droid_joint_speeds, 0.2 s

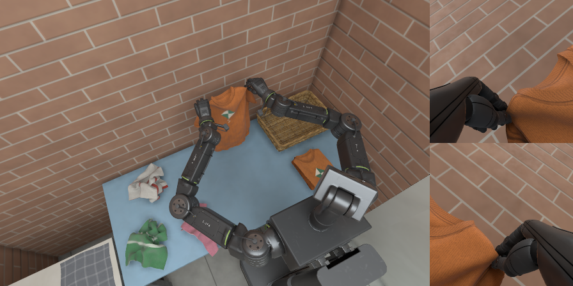R joints 86 37 -73 95 11 -46 71, 704 -96 477, 79 18 -59, 57 13 81, 0, tips 12 34 104, 18 42 106, 4 42 105, -11 38 102, -24 40 92. L joints 76 38 -59 97 13 -46 58, 703 124 477, 79 -17 -59, -57 12 -81, 0, tips 13 -36 105, 19 -45 106, 4 -36 103, -11 -38 102, -24 -40 92. Torso joints 778. Base. Camera -13 329 1328, 50 -16 -85, -41 -91 -7

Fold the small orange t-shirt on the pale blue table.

[-0.19, -0.26, 0.01, -0.65, -0.55, 0.51, 0.26, 1.00, 0.000, 0.000, 0.000, 0.000, 0.000, 0.000, 0.000, 0.000, 0.000, 0.000, 0.000, 0.000, 0.000, 0.000, 0.000, -0.15, -0.27, 0.03, -0.65, -0.47, 0.57, 0.20, 1.00, 0.000, 0.000, 0.000, 0.000, 0.000, 0.000, 0.000, 0.000, 0.000, 0.000, 0.000, 0.000, 0.000, 0.000, 0.000, 0.004, 0.000, 0.000, 0.00]
